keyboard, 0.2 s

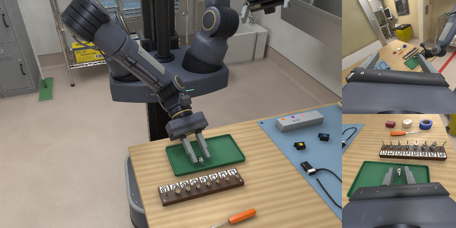R 67 601 606, 37 55 -75, -90 0 -44, 30. L 264 293 874, -31 20 -93, -87 34 36, 110. Camera 625, -1 60 80, 100 2 0

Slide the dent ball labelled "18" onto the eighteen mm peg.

R> f2
